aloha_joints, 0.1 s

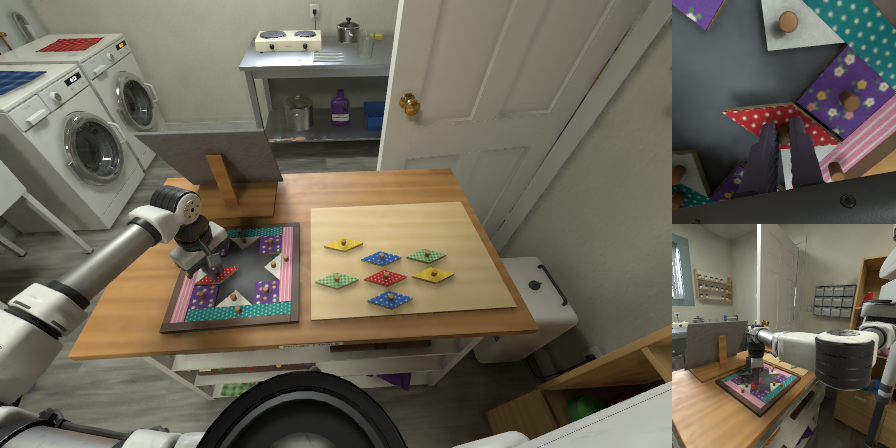R joints -74 88 95 109 94 86 104, 687 154 858, 0 0 -100, -65 76 0, 11. Torso joints 647. Base. Camera 246 -22 1437, 65 -19 -74, -28 -96 0
[-1.288, 1.531, 1.662, 1.907, 1.637, 1.494, 1.808, 0.10, 0.647, 0.000, 0.000, 0.000]

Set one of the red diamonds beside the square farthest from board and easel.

[-1.292, 1.525, 1.671, 1.903, 1.646, 1.488, 1.815, 0.00, 0.647, 0.000, 0.000, 0.000]
